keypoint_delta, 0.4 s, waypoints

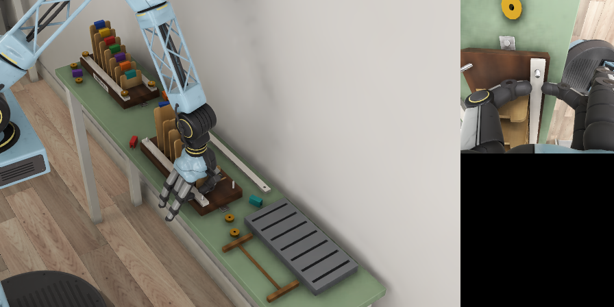R -98 1250 1329, -3 100 4, -82 0 -57, 15, tips 0 -21 157, 30 108 170, 0 17 159, -30 95 176. Base. Camera 1284, 0 63 77, 100 0 0

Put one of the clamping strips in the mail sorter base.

R499501501506501500499501495t500496500i500500499m500502500r500501500 B500500500
